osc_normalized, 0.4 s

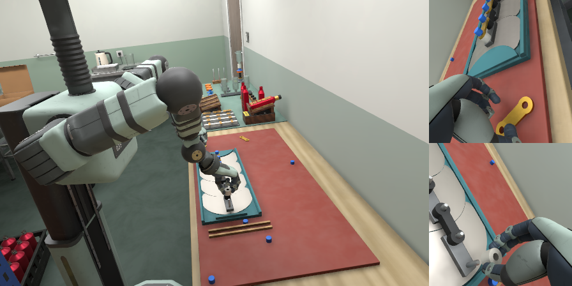R 406 56 906, -1 0 -100, 91 42 -1, 15, tips 12 25 104, 20 53 105, 6 53 105, -8 36 46. L 251 559 830, 0 0 -100, -74 67 0, 21, tips 13 -16 91, 14 -63 92, 5 -37 63, -8 -34 56. Base. Camera 466 -693 1434, -10 90 -43, 99 6 -10

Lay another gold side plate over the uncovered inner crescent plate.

[0.004, -0.003, -0.124, 0.006, -0.028, 0.000, 1.00, 0.000, 0.000, 0.000, 0.000, 0.000, 0.000, 0.000, 0.000, 0.000, 0.000, 0.000, 0.000, 0.000, 0.000, 0.000, 0.000, 0.000, 0.000, 0.47, 0.000, 0.000, 0.000, 0.000, 0.000, 0.000, 0.000, 0.000, 0.000, 0.000, 0.000, 0.000, 0.000, 0.000, 0.000]
